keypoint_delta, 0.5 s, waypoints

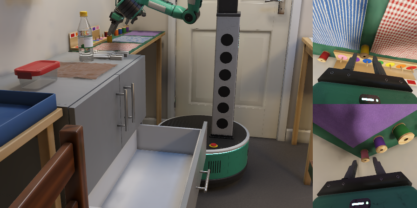R -196 263 2634, -45 81 38, -64 0 -77, 49. L -266 268 2104, -45 89 9, -21 0 -98, 49. Base. Camera 1127, 0 32 95, 100 0 0

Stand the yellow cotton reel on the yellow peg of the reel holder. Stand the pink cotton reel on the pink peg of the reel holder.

R478541519500498502499498503 L482537505
